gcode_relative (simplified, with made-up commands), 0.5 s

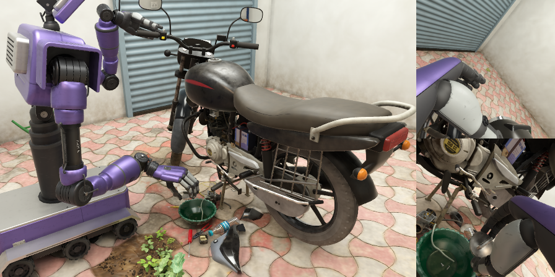R 628 -337 213, 31 -27 -91, 70 -58 41, 70, tips 26 32 218, 37 129 219, 7 127 219, -22 122 213, -49 126 191. L 819 280 1083, 75 -57 -33, -55 -82 16, 168, tips 26 19 216, 37 -182 218, 7 -183 219, -22 -184 213, -49 -181 180. Camera -185 -1736 1285, 52 75 -41, 82 -57 -1

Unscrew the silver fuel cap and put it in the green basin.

T1 G91 G1 X24.0 Y5.2 Z-44.4 A4.6 B4.8 C0.1 S54.8
